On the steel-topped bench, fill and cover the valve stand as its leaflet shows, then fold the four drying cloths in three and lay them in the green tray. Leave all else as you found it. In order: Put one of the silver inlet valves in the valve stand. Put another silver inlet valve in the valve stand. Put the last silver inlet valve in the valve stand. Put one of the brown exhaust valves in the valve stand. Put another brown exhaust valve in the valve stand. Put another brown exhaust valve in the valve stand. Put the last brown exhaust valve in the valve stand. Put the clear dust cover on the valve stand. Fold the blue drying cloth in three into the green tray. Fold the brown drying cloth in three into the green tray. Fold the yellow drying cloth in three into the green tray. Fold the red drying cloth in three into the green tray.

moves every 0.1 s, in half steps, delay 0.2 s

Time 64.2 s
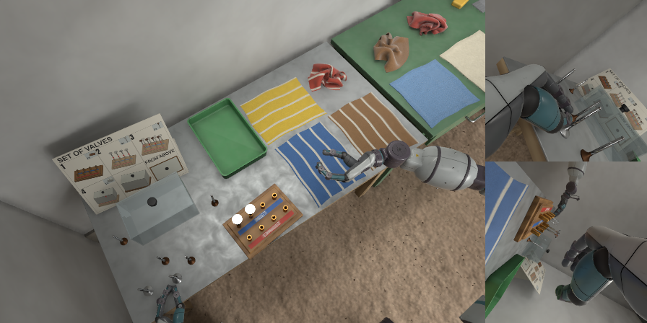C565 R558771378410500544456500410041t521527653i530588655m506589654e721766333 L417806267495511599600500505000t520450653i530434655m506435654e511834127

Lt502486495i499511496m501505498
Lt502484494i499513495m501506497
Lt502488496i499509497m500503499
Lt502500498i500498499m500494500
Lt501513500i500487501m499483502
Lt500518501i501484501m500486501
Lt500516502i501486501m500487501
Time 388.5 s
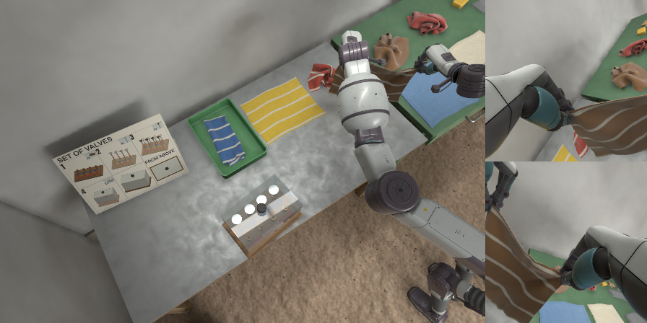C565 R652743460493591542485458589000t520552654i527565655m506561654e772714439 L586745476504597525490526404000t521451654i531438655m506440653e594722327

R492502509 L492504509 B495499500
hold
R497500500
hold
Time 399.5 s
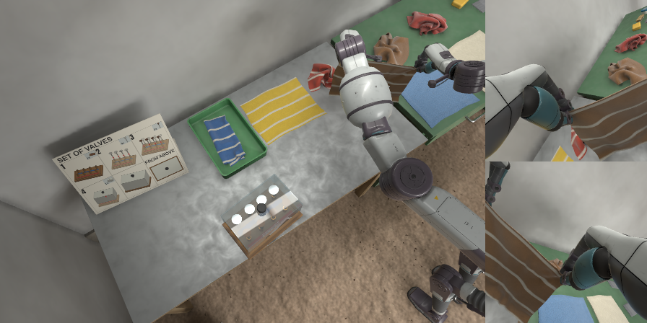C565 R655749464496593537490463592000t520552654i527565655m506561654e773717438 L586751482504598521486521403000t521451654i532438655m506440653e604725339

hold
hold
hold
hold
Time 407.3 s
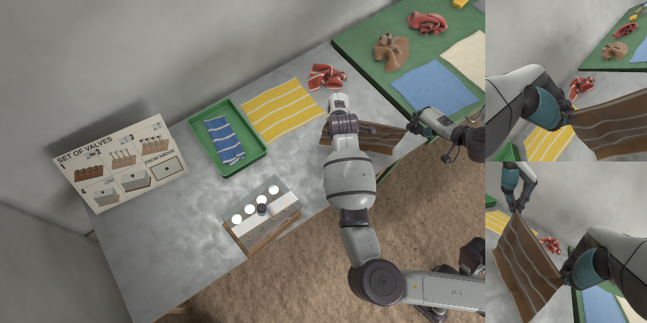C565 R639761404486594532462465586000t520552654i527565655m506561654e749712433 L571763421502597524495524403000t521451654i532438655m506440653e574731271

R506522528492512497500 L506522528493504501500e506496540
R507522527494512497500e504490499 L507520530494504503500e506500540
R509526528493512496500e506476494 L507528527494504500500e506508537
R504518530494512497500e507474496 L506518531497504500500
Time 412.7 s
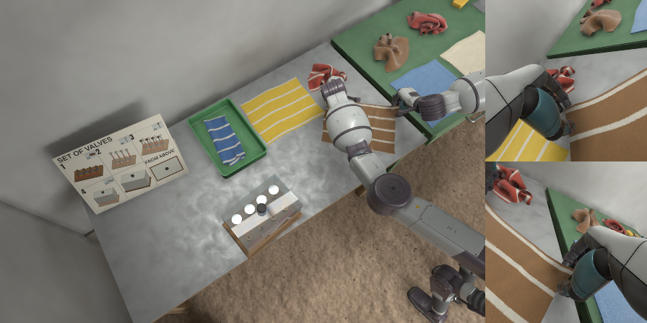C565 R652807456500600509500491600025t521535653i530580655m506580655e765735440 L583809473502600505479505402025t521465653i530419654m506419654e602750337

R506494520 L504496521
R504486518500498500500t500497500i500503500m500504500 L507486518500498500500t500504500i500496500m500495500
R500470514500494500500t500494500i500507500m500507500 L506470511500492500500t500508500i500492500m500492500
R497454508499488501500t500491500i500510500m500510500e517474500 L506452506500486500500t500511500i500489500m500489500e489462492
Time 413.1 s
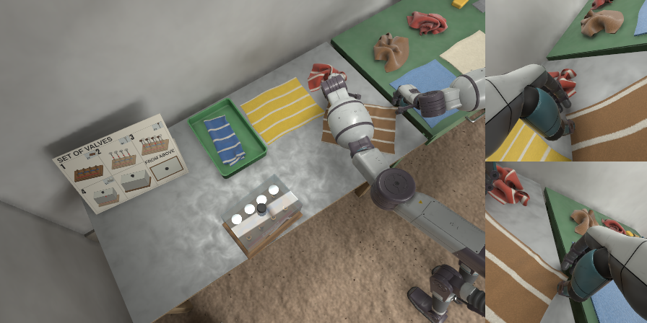C565 R653806460500600509500491600025t521535653i530580655m506580655e767735440 L585808477502600505479505402025t521465653i530419654m506419654e606750342

R496442507499482499500t500490500i500510500m500510500e521464499 L506442500500482500500t500509500m500491500
R500450508499480499500 L507448487500480500500i500495500m500495500
R501470513500478500500m500503500 L506470469500478500500
R501494513499476501500 L503492455500478500500
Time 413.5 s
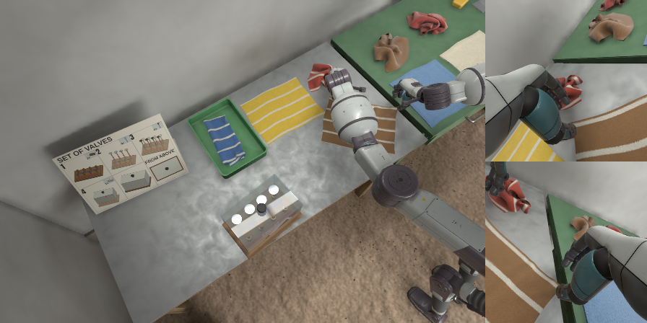C565 R653797462500600508491492599045t521525653i530591655m506591655e770729440 L586799478502600505489505401047t521476653i530408654m506408654e603741338

R500500514499474501500 L503500446500478500500
R499500513499474501500 L506498443500478500500
R500500511500476500500 L510500442500478500500
R499500513500476500500 L511500441501478499500e465464439
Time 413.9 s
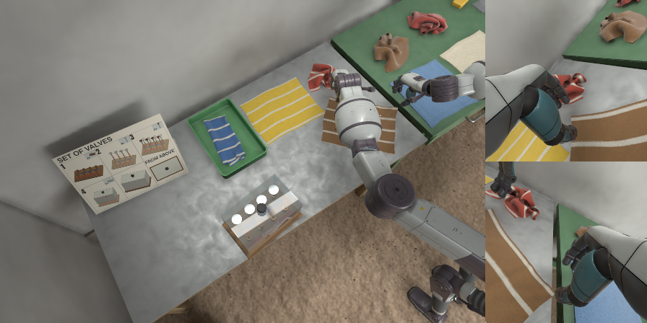C565 R653794464498600508474492596050t521523653i530593655m506593655e777730440 L586797468500600505504505400049t521477653i530407654m506407654e592735325

R494502514499474501500e523500500 L514502441501478499500
R492502514499474501500 L513500442500478500500
R490500510499474501500 L515500445499478499500
R490502507499476501500 L517502446499476499500
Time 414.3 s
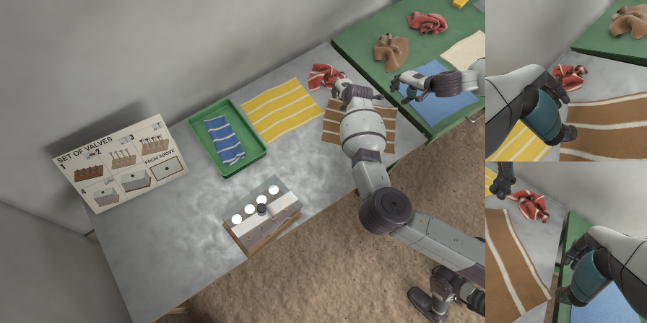C565 R652795467497600507457493590050t521523653i530593655m506593655e781730440 L589797457499600507520507402049t521477653i530407654m506407654e586728312

R489502509499476501500 L518502448499476499500e487476465
R486502506499476501500 L521502450499478501500
R484500504500474500500 L521500453499478501500
R484504501500476500500 L523504455497478500500
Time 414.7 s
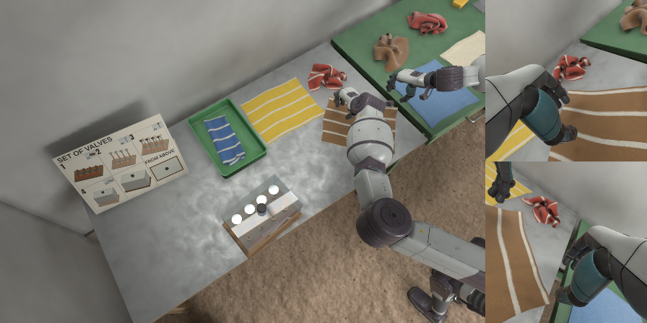C565 R650795468496600506443493582050t521523653i530593655m506593655e783731440 L592797446498600506536507407049t521477653i530407654m506407654e583724304

R484504504499476501500 L523506458499476499500
R484506501497476500500e503506500 L524506462499476499500e497488489
R484508501499478499500e490500501 L523510463497476497500e497488494
R483508500499478499500 L523508466496476499500e500492497
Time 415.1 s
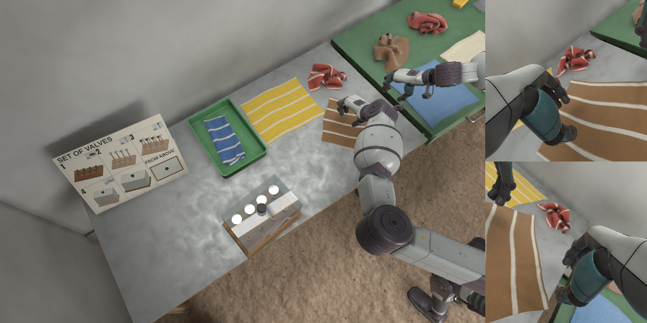C565 R646796469496600505429494570050t521523653i530593655m506593655e783732440 L597798437497600506551507414049t521477653i530407654m506407654e581722300

R482512499499478499500 L523512466496476499500e501496501
R479506501499478499500 L525508469497476497500e504492507
R480512497499478499500 L528510469496476499500
R480510500499478499500 L528510469496474499500
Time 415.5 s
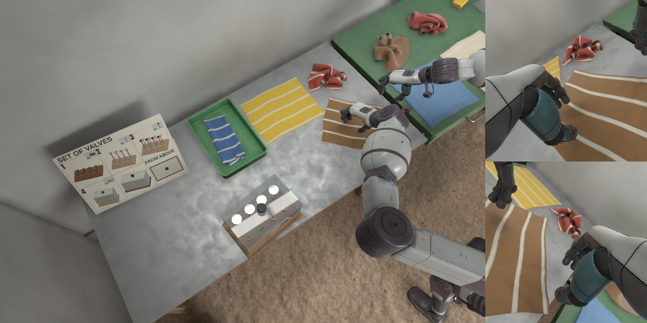C565 R643797469497600503419495558050t521523653i530593655m506593655e780732440 L601799430498600505565505424049t521477653i530407654m506407654e582721300

R479512496499476499500 L530512470496474499500
R477510494499476499500 L530512473497474497500
R476508493499478499500 L528510474497476497500e509494517
R479508493499478499500 L528510474496476499500
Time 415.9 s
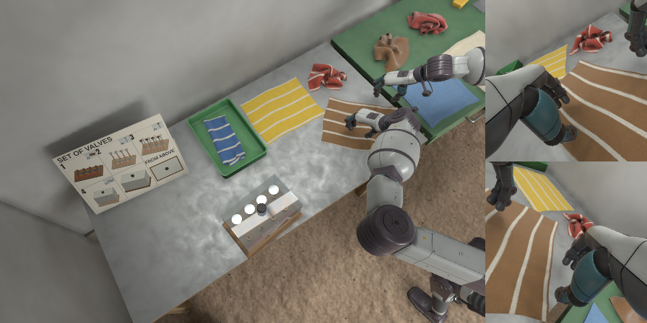C565 R639799468498600502410497544050t521523653i530593655m506593655e776735440 L607801423498600503577503437049t521477653i530407654m506407654e582721302

R480510492499478499500 L530510476496476499500
R480508489499478499500 L528506480497476500500
R480510489499482499500 L525508483497478500500
R483508489499484499500e479506499 L520508486497482497500
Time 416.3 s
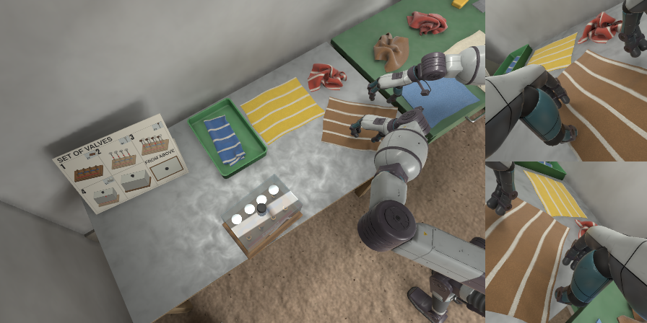C565 R634801466499600501405499530050t521523653i530593655m506593655e771738440 L613803418500600501587501451049t521477653i530407654m506407654e584721305

R489506492499486499500e484502499 L516506490497486497500
R491504492499490499500 L510504493499488499500
R494504494499494499500 L510504493497492500500
R496502499500496500500 L507502496497494500500
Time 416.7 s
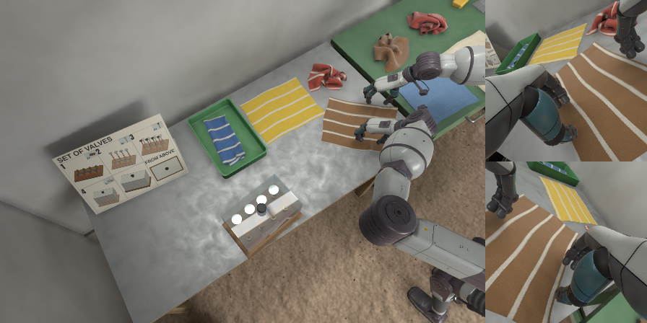C565 R631802464500600500402500519050t521523653i530593655m506593655e768739440 L617804416500600500592500462049t521477653i530407654m506407654e585721308

hold
L501500501500500500500
L500500500
hold
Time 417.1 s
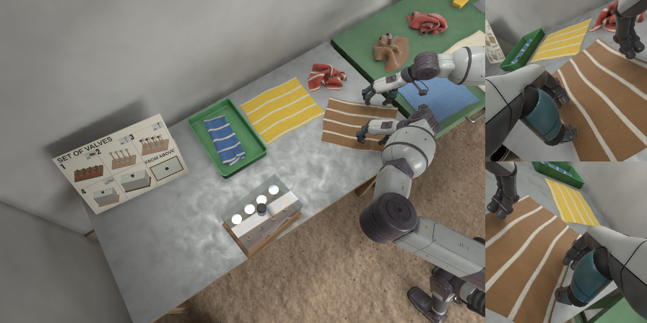C565 R631803464500600500401500517050t521523653i530593655m506593655e767740440 L618805415500600499594499465049t521477653i530407654m506407654e586721309

hold
hold
R497508492 L499508499
R496516482 L499516496
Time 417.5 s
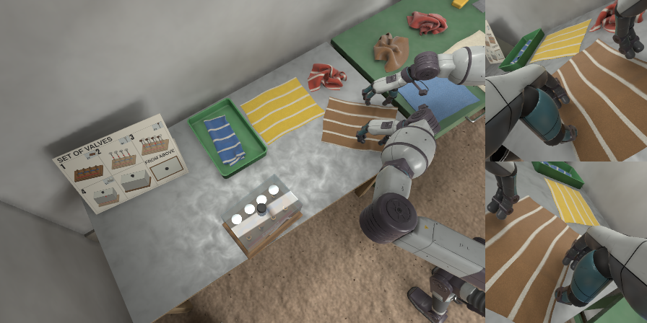C565 R631803464500600500401500517050t521523653i530593655m506593655e767739440 L618805415500600500594499465049t521477653i530407654m506407654e585721309

R496522479 L499522493
R496518484 L497520494e499504499
R497514492 L500516497
R499510496 L500510500
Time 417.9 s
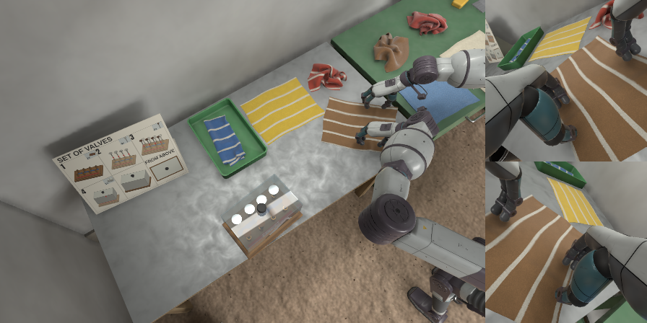C565 R630806460500600500401500517050t521523653i530593655m506593655e767741440 L617808414501600499594499465049t521477653i530407654m506407654e585723309

R500508500
R500504500 L500502500
hold
hold
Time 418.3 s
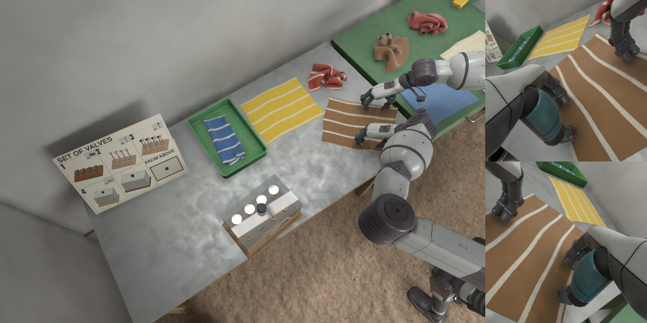C565 R630808460500600500401500517050t521523653i530593655m506593655e767741440 L618810414500600499594499465049t521477653i530407654m506407654e585723309

R500502500 L500502500
R500504500 L500504500
R500508500 L500508500
R500508500 L500508500
R500510500 L500508500
